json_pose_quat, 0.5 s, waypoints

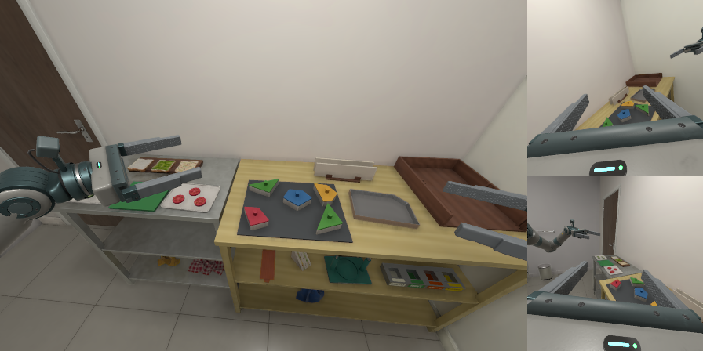R 415 -338 402, 45 89 -7, 89 -46 -7, 128. L 505 220 431, 63 -77 -7, -77 -62 -13, 128. Camera 139 7 669, 79 6 -61, 8 -100 0
{"right": {"position": [0.415, -0.338, 0.402], "rotation": [0.377, -0.636, -0.361, -0.568], "gripper": 0.128}, "left": {"position": [0.505, 0.220, 0.431], "rotation": [0.251, 0.639, -0.356, 0.634], "gripper": 0.128}}

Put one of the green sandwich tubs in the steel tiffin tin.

{"right": {"position": [0.450, -0.291, 0.402], "rotation": [0.406, -0.616, -0.395, -0.547]}, "left": {"position": [0.478, 0.273, 0.431], "rotation": [0.216, 0.658, -0.321, 0.647]}}
